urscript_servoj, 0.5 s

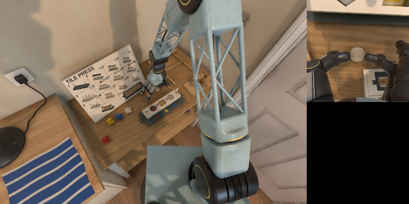R joints -15 40 5 116 -5 26 -104, 607 196 831, -2 1 -100, -61 79 2, 31, tips 0 -29 158, 30 99 175, 0 25 160, -30 99 175. Torso joints 510. Base. Head 1 59. Camera 8 205 1646, 52 1 -85, 2 -100 0
servoj([-0.2619, 0.6932, 0.0886, 2.0160, -0.0860, 0.4478, -1.8154])
rq_move(203)
set_thumb([0.000, -0.029, 0.158])
set_index([0.030, 0.099, 0.175])
set_middle([0.000, 0.025, 0.160])
set_ring([-0.030, 0.099, 0.175])
set_torso([0.510])
set_base([0.000, 0.000, 0.0000])
set_head([0.0225, 1.0228])

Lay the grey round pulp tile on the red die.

servoj([-0.2464, 0.5724, 0.1365, 2.0891, -0.1161, 0.5052, -1.9471])
rq_move(228)
set_thumb([0.000, -0.024, 0.156])
set_index([0.030, 0.094, 0.176])
set_middle([0.000, 0.017, 0.157])
set_base([0.000, 0.000, -0.0004])
set_head([0.0222, 1.0253])
